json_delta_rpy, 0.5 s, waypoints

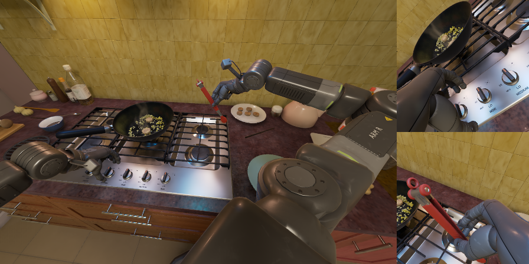R 385 -509 244, 36 36 -86, 74 -68 2, 6, tips 15 35 124, 24 56 125, 6 57 124, -10 43 56, -22 42 51. L 499 -49 105, 0 0 -100, -58 82 0, 62, tips 15 -8 124, 23 -85 125, 6 -86 126, -10 -40 66, -22 -39 59. Base. Head -46 42. Camera 50 -64 569, 52 -53 -67, -72 -70 0

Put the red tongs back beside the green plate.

{"right": {"position": {"x": -70.3, "y": -37.6, "z": -36.9}, "rotation": {"roll": -16.5, "pitch": 14.0, "yaw": 0.5}, "grip": 0.00, "thumb": {"thumb_x": 2.5, "thumb_y": 15.6, "thumb_z": -4.9}, "index": {"index_x": -1.8, "index_y": -7.5, "index_z": -2.4}, "middle": {"middle_x": -0.9, "middle_y": -6.4, "middle_z": -3.1}, "ring": {"ring_x": -0.1, "ring_y": 0.2, "ring_z": -0.1}, "little": {"little_x": 0.4, "little_y": 0.0, "little_z": 0.0}}, "left": {"position": {"x": -9.3, "y": 82.4, "z": 60.9}, "rotation": {"roll": 0.2, "pitch": 0.0, "yaw": 11.4}, "index": {"index_x": -0.1, "index_y": -0.1, "index_z": 0.1}, "middle": {"middle_x": 0.0, "middle_y": 0.1, "middle_z": 0.0}, "ring": {"ring_x": -0.1, "ring_y": 0.4, "ring_z": -0.4}, "little": {"little_x": 0.2, "little_y": 0.0, "little_z": 0.1}}, "base": {"forward": 0.1, "left": 0.0, "turn_left": 0.0}}
